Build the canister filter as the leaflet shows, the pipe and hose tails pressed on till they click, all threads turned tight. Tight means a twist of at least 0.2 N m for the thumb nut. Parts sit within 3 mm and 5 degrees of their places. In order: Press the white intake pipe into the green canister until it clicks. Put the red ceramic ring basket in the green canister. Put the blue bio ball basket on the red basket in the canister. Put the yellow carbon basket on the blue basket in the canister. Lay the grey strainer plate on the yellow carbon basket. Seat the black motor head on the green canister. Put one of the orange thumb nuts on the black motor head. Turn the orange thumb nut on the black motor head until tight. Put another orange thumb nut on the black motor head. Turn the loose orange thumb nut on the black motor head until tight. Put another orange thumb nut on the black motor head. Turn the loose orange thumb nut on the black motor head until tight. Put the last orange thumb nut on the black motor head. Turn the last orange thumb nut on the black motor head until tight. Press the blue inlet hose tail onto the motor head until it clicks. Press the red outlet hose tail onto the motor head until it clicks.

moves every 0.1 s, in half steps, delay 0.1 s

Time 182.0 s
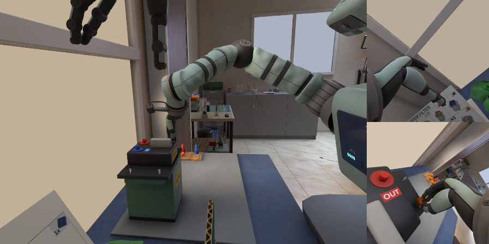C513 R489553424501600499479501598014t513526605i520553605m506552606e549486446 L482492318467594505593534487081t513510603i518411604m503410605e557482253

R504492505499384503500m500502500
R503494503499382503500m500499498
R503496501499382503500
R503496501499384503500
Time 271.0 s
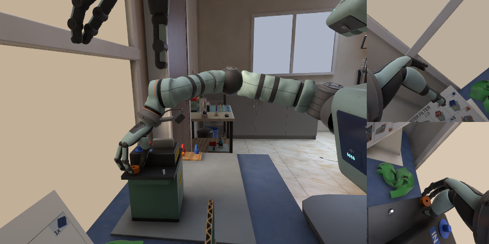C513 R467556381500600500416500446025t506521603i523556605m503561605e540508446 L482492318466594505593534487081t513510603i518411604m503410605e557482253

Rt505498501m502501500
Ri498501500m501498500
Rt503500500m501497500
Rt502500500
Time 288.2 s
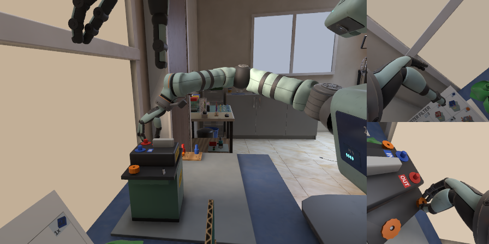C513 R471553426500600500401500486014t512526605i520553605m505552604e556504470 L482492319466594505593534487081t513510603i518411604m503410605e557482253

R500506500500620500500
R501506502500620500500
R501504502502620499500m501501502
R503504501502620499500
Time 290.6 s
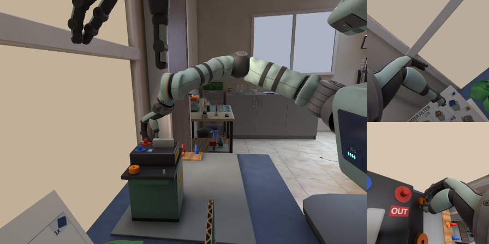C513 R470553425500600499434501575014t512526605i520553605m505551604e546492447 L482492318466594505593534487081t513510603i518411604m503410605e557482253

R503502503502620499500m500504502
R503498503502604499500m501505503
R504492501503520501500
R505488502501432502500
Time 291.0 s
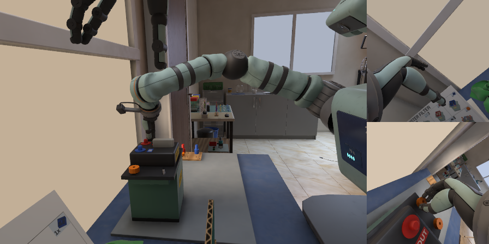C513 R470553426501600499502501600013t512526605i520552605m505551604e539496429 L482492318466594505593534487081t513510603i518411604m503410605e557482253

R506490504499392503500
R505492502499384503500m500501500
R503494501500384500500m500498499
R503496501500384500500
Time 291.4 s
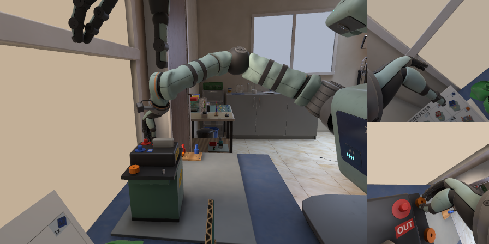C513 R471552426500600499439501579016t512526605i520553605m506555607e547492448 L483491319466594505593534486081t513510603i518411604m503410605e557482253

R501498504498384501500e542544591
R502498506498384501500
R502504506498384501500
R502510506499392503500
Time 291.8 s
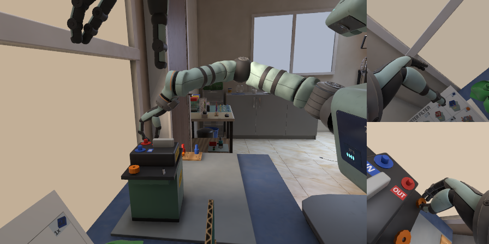C513 R471552426501600501400501491015t512526605i520553605m506553606e556504470 L482492319466594505593534487081t513510603i518411604m503410605e557482253

R499506504497434503500
R498502501498476501500
R502500499499496498500
hold
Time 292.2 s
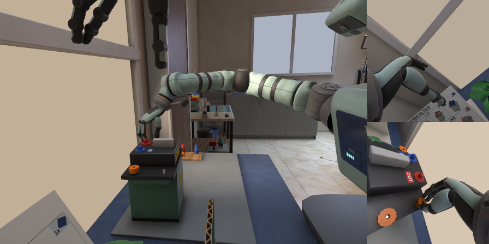C513 R470553426499600500412499452014t512526605i520553605m506552605e556509472 L482492319466594505593534487081t513510603i518411604m503410605e557482253

R503500501499510498500
R504502501499550498500
R506504500501594497500m499501500
R504506499502614499500
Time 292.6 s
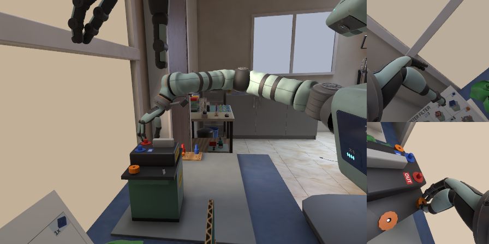C513 R471553426500600500406500467014t512526605i520553605m506553605e557507471 L482492319466594505593534487081t513510603i518411604m503410605e557482253

R501506497500618500500e468448433
R502504499500618500500
R500504500502618499500
R500504500502618499500
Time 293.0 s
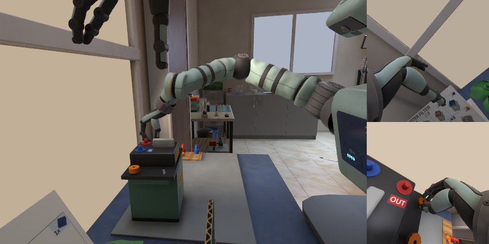C513 R471553426500600499413501550015t512526605i520553605m505553604e551495458 L482492319466594505593534486081t513510603i518411604m503410605e557482253

R503504501502618499500m501500502
R503502501502618499500m501501502
R500498500502602499500
R502492499501520502500
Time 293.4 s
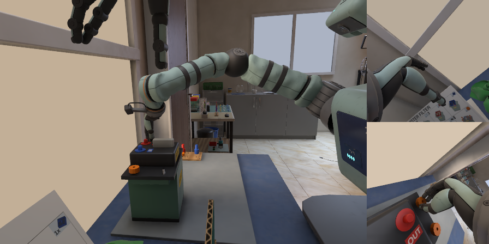C513 R471553426500600500485500599013t512526605i520552605m505551604e541494434 L482492318466594505593534487081t513510603i518411604m503410605e557482253

R504488501499432503500m500502501
R508488504498392501500
R508490504498384501500m500500499e542492608
R504494501499382503500
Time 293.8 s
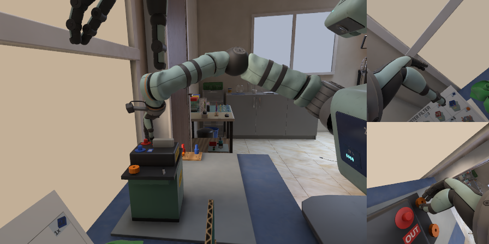C513 R470552426501600500458501591015t512526605i520552605m506553606e545492442 L482492319466594505593534487081t513510603i518411604m503410605e557482253

R502498499499382503500
R501500504500384500500
R501498504498384501500
R503504503498384501500
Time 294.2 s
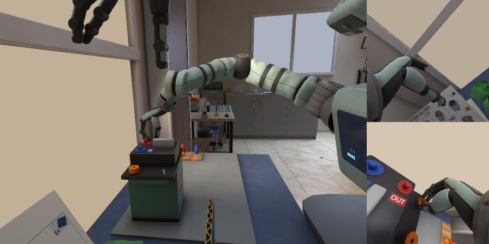C513 R471552426501600501401501513014t512526605i520552605m506553605e556500467 L482492319466594505593534487081t513510603i518411604m503410605e557482253

R502508506499400503500
R501508504498482501500
R502508499497570499500
R501504497499610498500e481444451
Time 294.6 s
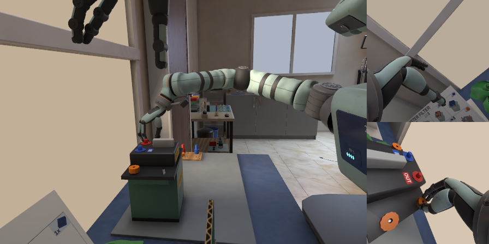C513 R471553426500600500405500468014t512526605i520552605m506553605e557506471 L482492319466594505593534486081t513510603i518411604m503410605e557482253

R501504497500616500500
R498506501500618500500i500501501
R498506505502620499500m500499501
R499504504502620499500
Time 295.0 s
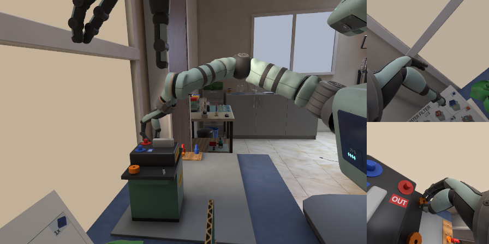C513 R471553425500600499413501550014t512526605i520551605m506553605e551495458 L482492318466594505593534487081t513510603i518411604m503410605e557482253

R501504504502620499500i500503501
R501504504501618497500
R503500501502602499500m500502501
R503494501503520501500i501504501
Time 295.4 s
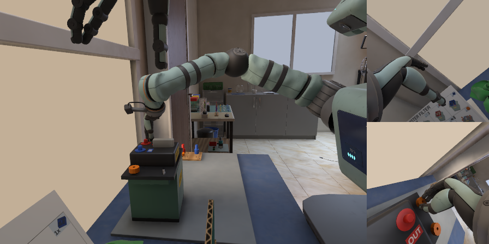C513 R470553426500600499484501599013t512526605i520551605m506551605e541494434 L482492318466594505593534487081t513510603i518411604m503410605e557482253

R503488503500432500500m499502501
R508488504498392501500m500502500e539470601
R508492504499384503500i500499500m500500499e545492612
R504494501499384503500e541516606
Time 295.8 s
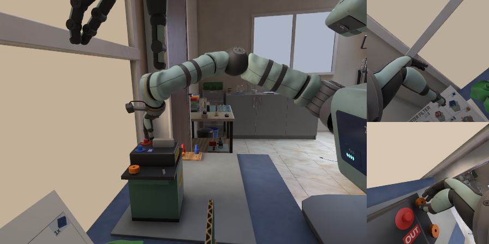C513 R470552426501600500458501591015t512526605i520554606m505553606e545491441 L482492319466594505593534486081t513510603i518411604m503410605e557482253

R502496499500384500500
R503498501500382500500
R504500505498384501500
R504504507498384501500
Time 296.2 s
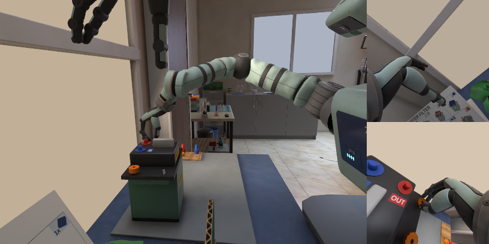C513 R471552425500600501403500524015t512526605i520553606m505553605e554497464 L482492319466594505593534487081t513510603i518411604m503410605e557482253

R502508506498400501500
R499510503498484501500
R499508498497570499500
R503504497499608498500
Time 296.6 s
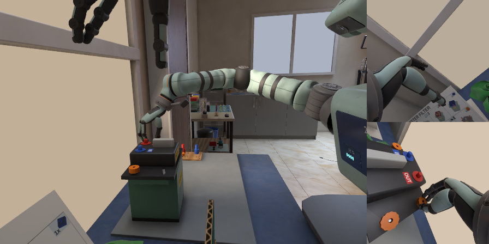C513 R471553426500600500405500469014t512526605i520552606m505552605e557506471 L482492319466594505593534486081t513510603i518411604m503410605e557482253

R501504497500618500500i500501500e468448433
R498504501500620500500m500500501
R499504503502620499500
R501504504502618499500m500501502
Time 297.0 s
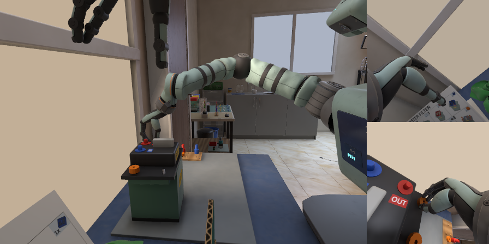C513 R471553425500600499413501550014t512526605i520552605m505552604e551495458 L482492318466594505593534487081t513510603i518411604m503410605e557482253

R501504504502618499500
R501502504502620499500
R503498501502604499500m500504503
R503492501502520499500i499501500m500505503
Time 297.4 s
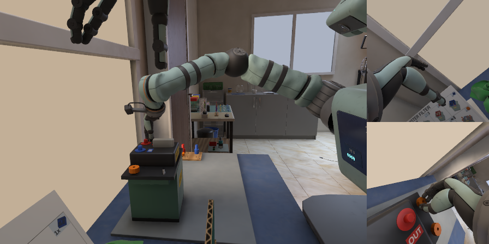C513 R470553426500600499484501599013t512526605i520552605m505550604e541494434 L482492318466594505593534487081t513510603i518411604m503410605e557482253

R505488502501432502500
R508488504501392502500e539470601
R508492504498384501500m500501500e541492606
R504494501498384501500i501499500m500499499
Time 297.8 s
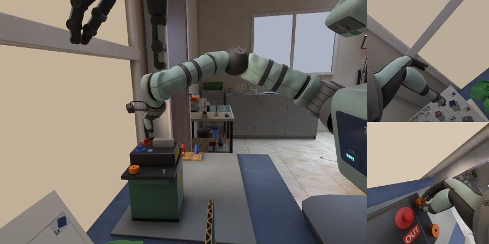C513 R470552426500600500458500591016t512526605i519553605m505554607e545491441 L482492319466594505593534486081t513510603i518411604m503410605e557482253

R503496501498384501500m500498498
R501498504498384501500
R502500506498384501500
R502504506498384501500
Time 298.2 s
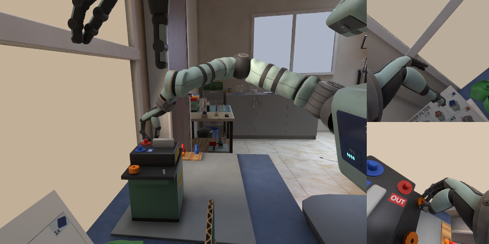C513 R471552425501600500401501514014t512526605i520552605m505553605e556500467 L482492319467594505593534487081t513510603i518411604m503410605e557482253

R502508506499400503500
R501510504499482503500e499510504
R500508500497570499500
R503504497499608498500i500501500
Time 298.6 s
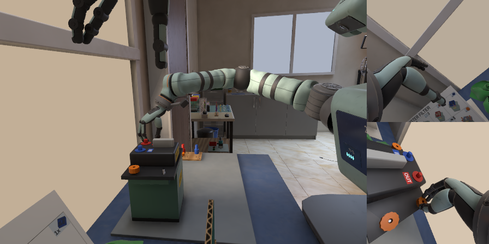C513 R471553426499600500405500469014t512526605i520551605m505552605e557505471 L482492319466594505593534486081t513510603i518411604m503410605e557482253

R501506497500618500500
R498506501502620499500i500502501
R498504505501620497500
R499504504502620499500m500501501
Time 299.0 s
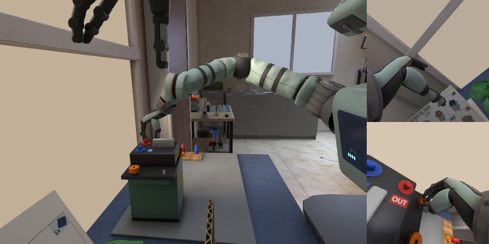C513 R471553425500600499419501559013t512526605i520551605m505552605e549493453 L482492318466594505593534487081t513510603i518411604m503410605e557482253

R501506504502620499500i500503501
R501506504502618499500i500504501
R501506504502610499500
R503504501502568499500i500505501
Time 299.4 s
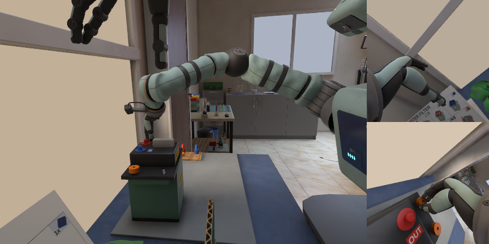C513 R470553426500600499484501599013t512526605i520551605m505552605e541494434 L482492318466594505593534487081t513510603i518411604m503410605e557482253

R503504501502524499500
Ri500505501
hold
hold
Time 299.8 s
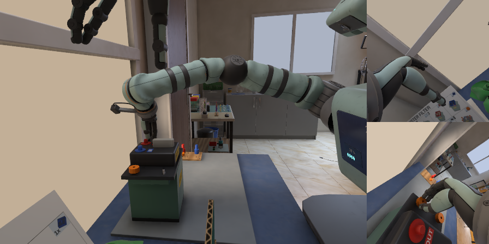C513 R470553426500600500514500599013t512526605i520551605m505552605e538499425 L482492319466594505593534487081t513510603i518411604m503410605e557482253

R503494503500452500500i500506502m501502502
R505486502498404501500i501506502
R505486502498386501500i501502501m500501501e547462611
R505490502498384501500i500497499m500499499e544490610
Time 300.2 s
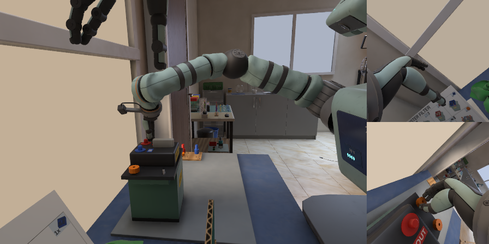C513 R470553426500600500479500598017t512526605i520556606m506554606e542493435 L482492318467594505593534487081t513510603i518411604m503410605e557482253

R505494502498382501500i500496499e542516610
R505496502498384501500m500499499
R503498503498384501500
R501500504498384501500
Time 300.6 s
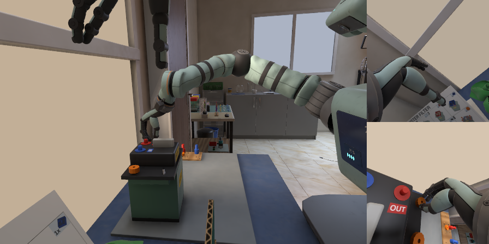C513 R471552425501600500411501545015t512526605i520553606m506553605e552494459 L482492319466594505593534487081t513510603i518411604m503410605e557482253

R502504506498384501500
R502508506499400503500
R501510504499484503500
R500508500497570499500e492464475 Le497498503
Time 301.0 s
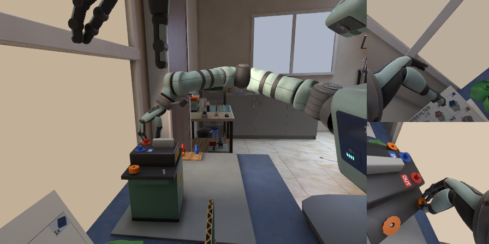C513 R471553426500600501407500463014t512526605i520553606m506552605e557506471 L482492319466594505593534486081t513510603i518411604m503410605e557482253

R501504497499608498500
R501504497499618498500
R498504501500620500500
R499504504502620499500
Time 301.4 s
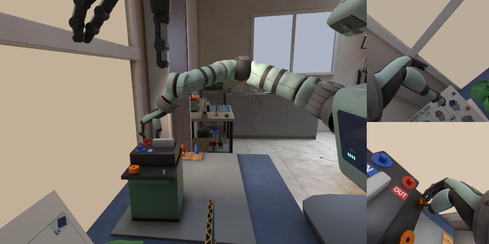C513 R471553425500600499404501529014t512526605i520553605m506552605e553497463 L483491318466594505593534487081t513510603i518411604m503410605e557482253

R499504504504620499500
R501504504504620499500
R501502504502618499500m499501500
R501498502502602499500
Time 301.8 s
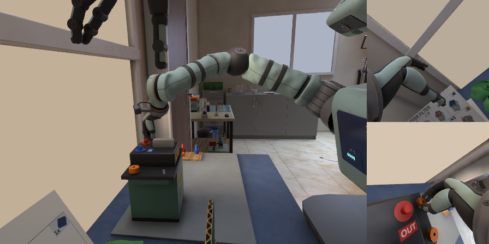C513 R470553426500600499463501593014t512526605i520552605m506552605e544492440 L482492318466594505593534487081t513510603i518411604m503410605e557482253

R503492501502520499500m500501500
R504488501501432502500i500502500e529464560
R508486504499392503500i500501500
R510490503498384501500
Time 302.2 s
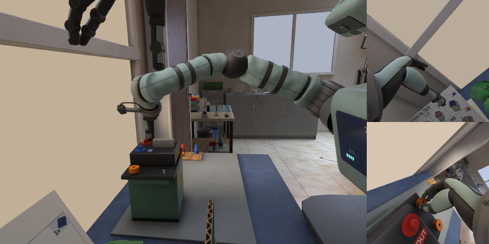C513 R470553426500600500479500598015t512526605i520553605m505553605e542492435 L482492318467594505593534487081t513510603i518411604m503410605e557482253

R505496502500384500500
R503498501500384500500i500499500
R501498502498382501500
R502498506498384501500
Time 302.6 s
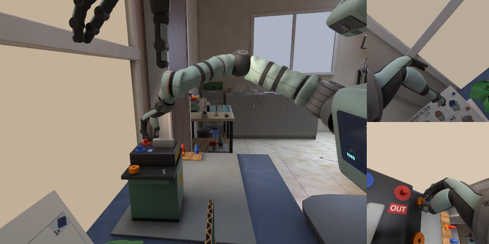C513 R471552425501600500411500545015t512526605i520553605m505553605e552494459 L482492319466594505593534487081t513510603i518411604m503410605e557482253

R504504507498384501500
R502510506498400501500e503556528
R501510504498482501500e499512504
R501508497497570499500e493468479
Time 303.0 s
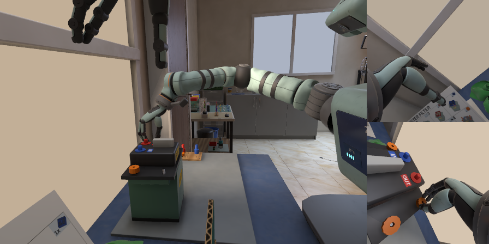C513 R471553426500600501407500464014t512526605i520552605m505553605e557506471 L482491319466594505593534487081t513510603i518411604m503410605e557482253

R502504495499610498500e479448450
R501502497500618500500m500500501
R500504500502618499500
R499502503502618499500
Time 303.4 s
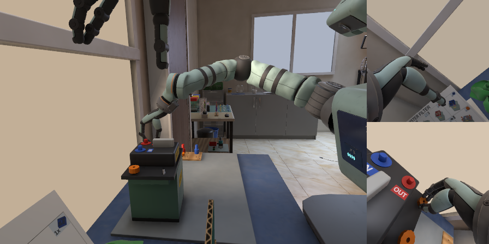C513 R471554426500600499405501530015t512526605i520553605m505553604e553496463 L483492318466594505593534487081t513510603i518411604m503410605e557482253

R501502504502618499500
R501502502502620499500m500501502
R503500501502620499500m500502502
R502496499502602499500m500503502
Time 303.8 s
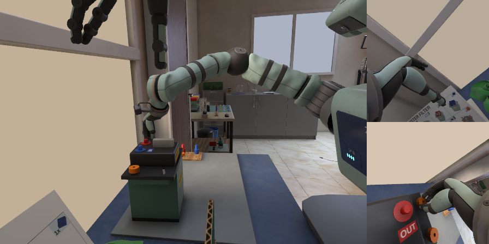C513 R470554426500600499463501593013t512526605i520552605m505551604e544492440 L482492319466594505593534487081t513510603i518411604m503410605e557482253

R502492499502518499500m500503502
R504488501500430500500
R510488503498392501500e541466602
R510490503498384501500m500499499
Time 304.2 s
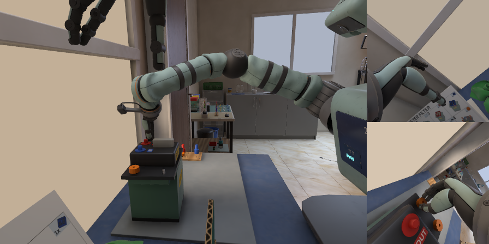C513 R470553426500600500478500598015t512526605i520552605m505554606e542493435 L482492318467594505593534487081t513510603i518411604m503410605e557482253

R505496502498384501500
R503498501498384501500
R501498502500382500500
R501500504500382500500
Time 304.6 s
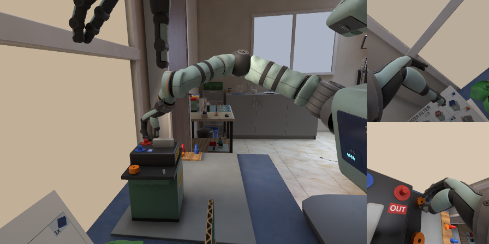C513 R471552425501600500411501546014t512526605i520552605m505553605e552494459 L482492319466594505593534487081t513510603i518411604m503410605e557482253

R504504505498384501500
R502510506496400501500e509556533
R501510504498482501500
R502508499497570499500
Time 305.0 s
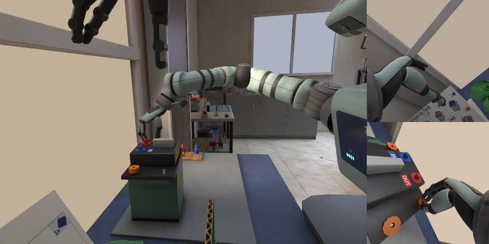C513 R471553426500600501407500464014t512526605i520552605m505552605e557506471 L482492319466594505593534487081t513510603i518411604m503410605e557482253

R503504497499608498500
R501504497500618500500i500501500
R498504501502620499500
R499504503502620499500
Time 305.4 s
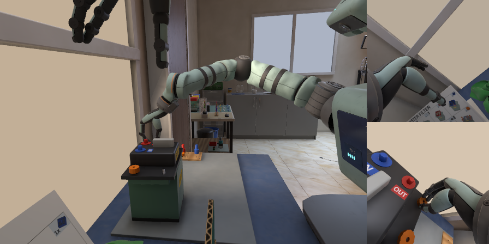C513 R471553425500600499404500529014t512526605i520552605m505553605e554496463 L483492318466594505593534487081t513510603i518411604m503410605e557482253

R499504503502618499500e449482382
R501504502502618499500m500502501
R501502504502620499500i500502501
R501498502502602499500
